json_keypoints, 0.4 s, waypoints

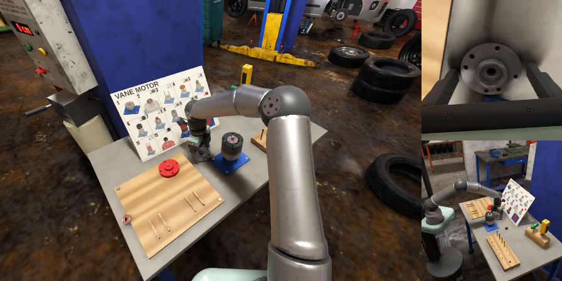R 569 213 6, -4 -8 -100, 91 -41 0, 98. Base. Head 2 45. Camera 14 153 645, 70 3 -71, 4 -100 0
{"arm": {"points": [573.9, 222.8, 126.0, 515.7, 237.2, 6.6, 623.1, 189.5, 6.3]}, "base": [0.0, 0.0, 0.000], "head": [0.038, 0.788]}

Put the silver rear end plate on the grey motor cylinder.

{"arm": {"points": [573.9, 223.3, 126.0, 533.9, 229.4, 6.5, 604.8, 198.1, 6.3]}, "base": [0.0, -0.1, 0.000], "head": [0.035, 0.789]}
